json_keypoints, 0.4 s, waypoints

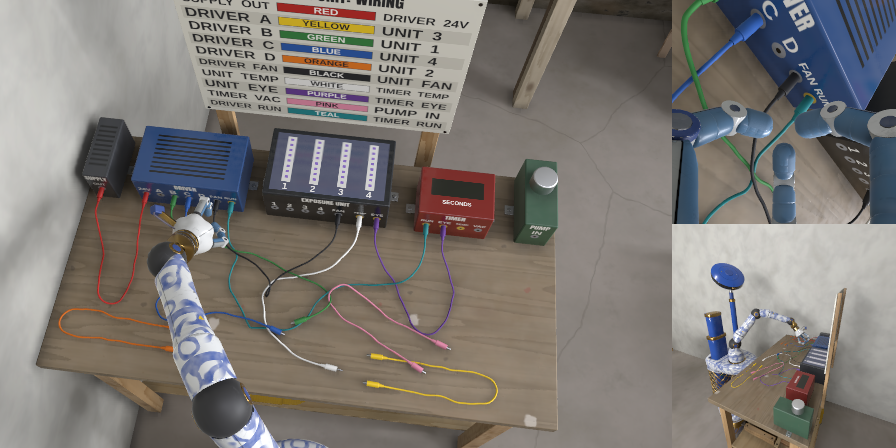R 651 304 94, 69 -6 -72, 29 -89 35, 20, tips 0 -18 132, 15 9 132, -16 9 132. Base. Camera 46 -51 1478, 41 4 -91, 12 -99 0
{"arm": {"points": [567.9, 310.8, 180.3, 645.5, 321.6, 87.1, 657.0, 285.7, 101.3], "thumb": [0.0, -18.1, 132.4], "index": [15.4, 8.8, 132.4], "middle": [-16.1, 9.2, 132.4]}, "base": [0.0, 0.0, 0.000]}

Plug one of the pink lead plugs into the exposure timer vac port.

{"arm": {"points": [566.4, 300.1, 183.1, 639.9, 310.4, 86.3, 651.7, 271.2, 100.8], "thumb": [0.0, -21.1, 132.4], "index": [18.4, 10.8, 132.4], "middle": [-18.0, 10.2, 132.3]}, "base": [0.1, 0.0, 0.000]}
